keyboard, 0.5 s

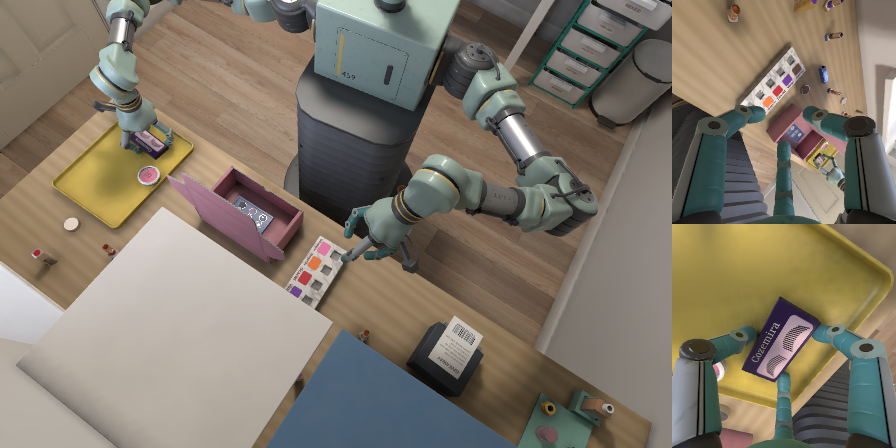R -428 1016 651, 0 100 0, 61 0 79, 73, tips 0 -44 147, 38 22 146, -39 22 147. L 96 803 280, -47 87 -16, -55 -43 -71, 50, tips 0 33 147, 28 -17 147, -28 -16 147. Base. Camera 1035, 7 92 38, 100 -7 0

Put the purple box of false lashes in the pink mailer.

R> x8 thumb 0 2 -1 middle 3 -2 0 L> x1
